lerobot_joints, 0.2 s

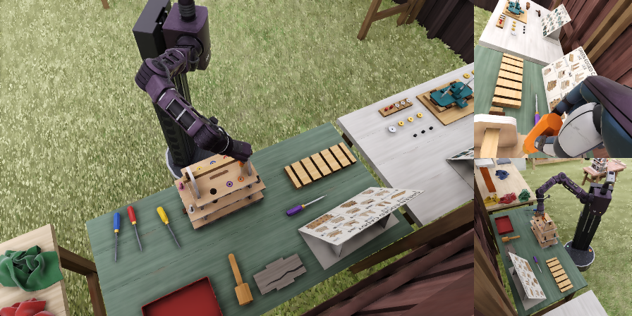R joints 9 125 -38 78 -11 55 127, 369 -525 403, 1 18 -98, 99 14 3, 11, tips 13 23 105, 13 56 106, 5 37 53, -9 36 47, -19 35 43. Torso joints 767. Base. Camera 442 -1047 1300, -8 49 -87, 98 19 1
{"j1.pos": 9.1, "j2.pos": 124.8, "j3.pos": -37.9, "j4.pos": 78.4, "j5.pos": -11.0, "j6.pos": 55.1, "j7.pos": 126.6, "grip.pos": 13, "thumb_x.pos": 13.0, "thumb_y.pos": 23.0, "thumb_z.pos": 104.8, "index_x.pos": 12.7, "index_y.pos": 55.6, "index_z.pos": 105.7, "middle_x.pos": 5.4, "middle_y.pos": 37.4, "middle_z.pos": 52.8, "ring_x.pos": -9.0, "ring_y.pos": 36.2, "ring_z.pos": 47.0, "little_x.pos": -18.6, "little_y.pos": 34.8, "little_z.pos": 43.1, "t1.pos": 766.9, "forward.pos": 0.0, "left.pos": 0.0, "turn_left.pos": 0.0}

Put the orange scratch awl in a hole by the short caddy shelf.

{"j1.pos": 8.3, "j2.pos": 122.7, "j3.pos": -38.2, "j4.pos": 77.4, "j5.pos": -10.9, "j6.pos": 54.7, "j7.pos": 126.2, "grip.pos": 0, "thumb_x.pos": 14.3, "thumb_y.pos": 35.6, "thumb_z.pos": 101.8, "index_x.pos": 14.4, "index_y.pos": 42.6, "index_z.pos": 101.6, "middle_x.pos": 5.3, "middle_y.pos": 37.4, "middle_z.pos": 53.3, "ring_x.pos": -9.1, "ring_y.pos": 36.4, "ring_z.pos": 46.7, "little_x.pos": -18.3, "little_y.pos": 34.7, "little_z.pos": 43.2, "t1.pos": 766.9, "forward.pos": 0.0, "left.pos": 0.2, "turn_left.pos": 0.0}
